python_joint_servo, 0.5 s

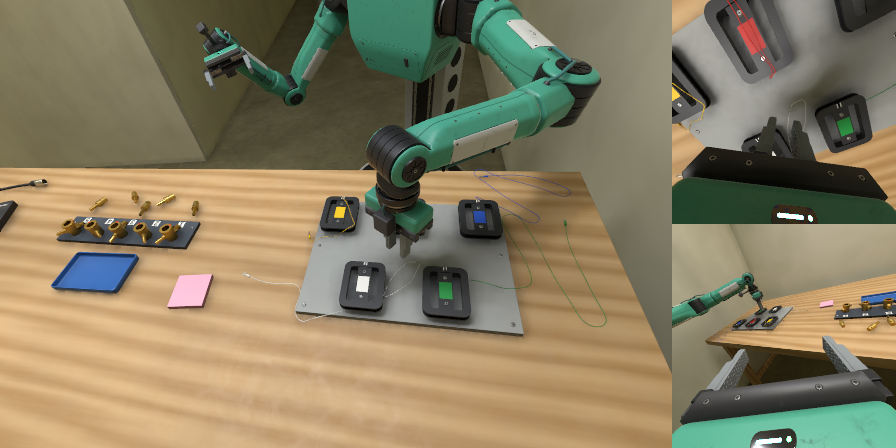R joints 26 27 8 114 -86 79 -26, 574 -229 185, 39 91 -16, 90 -41 -14, 110. L joints 85 53 -78 70 -96 97 16, 690 475 72, 1 1 -100, 1 100 1, 23. Torso joints 495. Camera 1005 723 586, -40 -55 -74, -71 70 -13
right.servo_j([0.450, 0.474, 0.143, 1.991, -1.502, 1.380, -0.453])
right.gripper.move(0.110)
left.servo_j([1.491, 0.923, -1.355, 1.223, -1.684, 1.691, 0.274])
left.gripper.move(0.023)
torso.move(0.495)

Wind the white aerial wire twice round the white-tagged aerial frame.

left.servo_j([1.503, 0.924, -1.379, 1.243, -1.665, 1.680, -0.737])
